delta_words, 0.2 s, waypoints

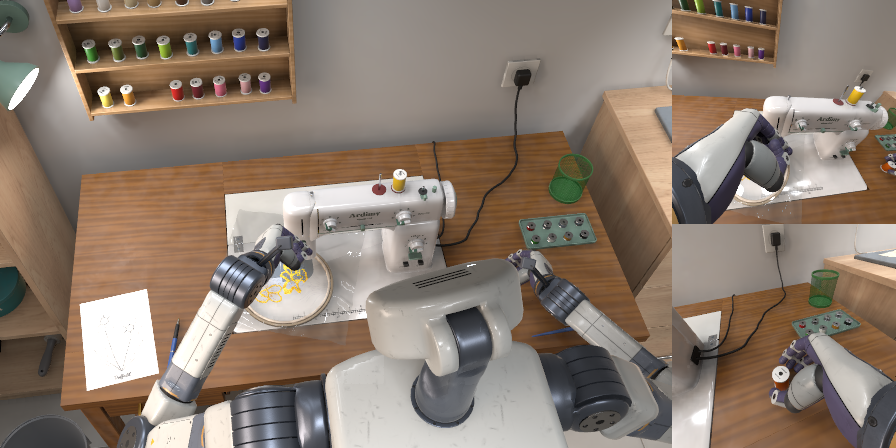R 404 1368 840, -54 78 30, 49 0 87, 40, tips 15 19 124, 21 75 126, 4 75 125, -13 75 122, -28 77 109. L -41 1161 755, 67 71 21, 30 0 -95, 0, tips 22 -44 80, 17 -47 124, 6 -43 74, -10 -40 67, -22 -38 60. Camera 1402, 1 82 58, 100 -1 0

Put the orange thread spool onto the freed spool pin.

R right 0 close 16t500512500i500487500m500488500r500487500l500489500 L right 0t501500500i500500500m500500500r500500500l500500500
